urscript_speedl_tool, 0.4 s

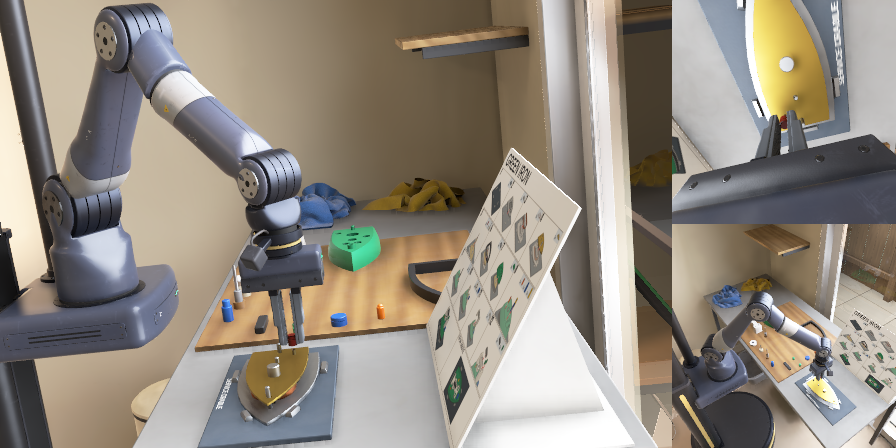R -113 409 1149, 0 100 0, -100 0 3, 12. Base. Camera 1269, -3 22 97, 99 12 0

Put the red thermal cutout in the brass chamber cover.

speedl(in_tool([-0.003, 0.002, -0.001, 0.00, 0.00, 0.00]), a=5)
rq_move(254)
set_base([0.000, 0.000, 0.000])
